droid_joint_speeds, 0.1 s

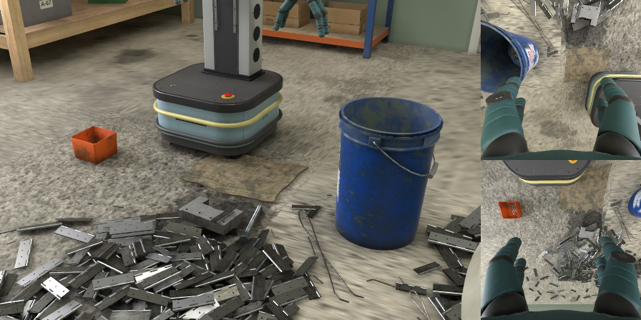R joints 100 5 -85 87 99 -96 -7, 406 64 634, 0 0 -100, 0 100 0, 112, tips 19 -66 131, 19 66 131, -19 66 131, -19 -66 131. L joints -50 72 63 117 86 -104 102, 327 473 572, 0 -3 -100, 2 -100 3, 112, tips 19 66 131, 19 -66 131, -19 -66 131, -19 66 131. Torso joints 279. Camera 1671 1036 909, -77 -44 -46, -49 87 0

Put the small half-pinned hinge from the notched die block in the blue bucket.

[-0.01, 0.00, -0.01, 0.01, -0.01, 0.01, 0.00, 0.00, 0.000, 0.000, 0.000, 0.000, 0.000, 0.000, 0.000, 0.000, 0.000, 0.000, 0.000, 0.000, 0.62, -0.12, -0.72, -0.30, -0.01, 0.12, -0.07, 0.00, 0.000, 0.000, 0.000, 0.000, 0.000, 0.000, 0.000, 0.000, 0.000, 0.000, 0.000, 0.000, 0.008]
